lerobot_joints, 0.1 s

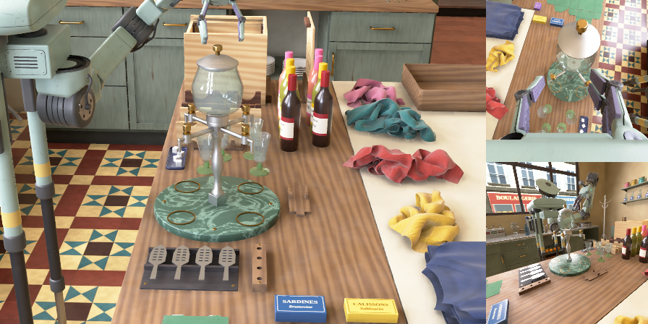R joints -73 104 46 93 41 102 33, 609 56 422, 10 -61 -79, -98 -18 1, 78. Torso joints 618. Base. Camera 671 -1638 858, 0 91 -42, 100 1 2
{"j1.pos": -73.5, "j2.pos": 104.2, "j3.pos": 46.1, "j4.pos": 92.9, "j5.pos": 40.9, "j6.pos": 101.8, "j7.pos": 33.3, "grip.pos": 65, "t1.pos": 618.4, "forward.pos": 0.0, "left.pos": 0.0, "turn_left.pos": 0.0}

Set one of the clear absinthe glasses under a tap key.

{"j1.pos": -77.0, "j2.pos": 98.6, "j3.pos": 47.9, "j4.pos": 94.9, "j5.pos": 45.1, "j6.pos": 100.2, "j7.pos": 35.4, "grip.pos": 65, "t1.pos": 618.4, "forward.pos": 0.0, "left.pos": -0.1, "turn_left.pos": 0.0}
